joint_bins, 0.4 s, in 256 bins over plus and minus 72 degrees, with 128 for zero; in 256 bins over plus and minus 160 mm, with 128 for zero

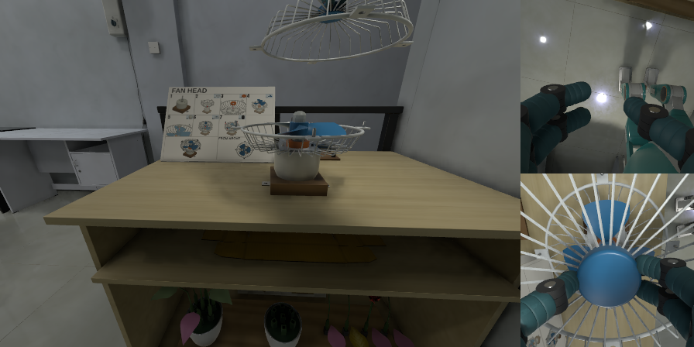R joints 143 48 -93 41 -67 110 35, 617 -203 377, -1 -1 -100, -99 17 1, 42, tips 0 -30 145, 12 29 146, -12 30 146. L joints 122 94 -58 127 -56 104 -22, 351 254 294, 0 0 -100, 1 -100 0, 25, tips 0 22 145, 12 -21 146, -12 -21 146. Torso joints 387. Base. Camera 188 -11 196, 93 -11 -34, -12 -99 0

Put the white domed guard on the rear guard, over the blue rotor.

116 129 129 150 128 110 143 55 128 128 128 128 128 128 128 128 128 128 128 128 128 128 128 128 52 128 128 128 128 128 128 128 128 128 128 128 128 128
